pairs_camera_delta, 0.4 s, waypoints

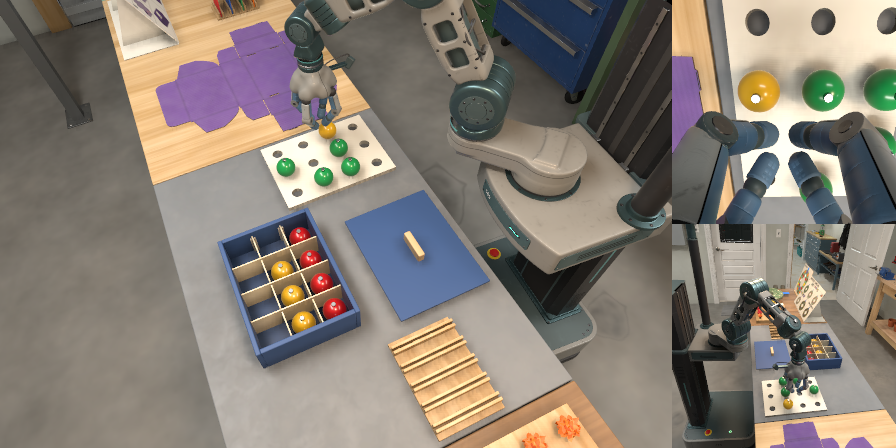R -46 -270 1193, 7 58 82, -37 77 -51, 20, tips 0 -19 157, 19 0 157, 0 19 158, -19 0 157. Base. Camera 931, -7 -57 -82

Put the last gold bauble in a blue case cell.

position x=+7 y=-25 z=+24 rotation rx=+0.2 ry=+0.0 rz=+0.1 grip=-1 thumb thumb_x=+0 thumb_y=+0 thumb_z=+0 index index_x=+0 index_y=+0 index_z=+0 middle middle_x=+0 middle_y=+0 middle_z=+0 ring ring_x=+0 ring_y=+0 ring_z=+0 | base forward=+0 left=+0 turn_left=+0.0
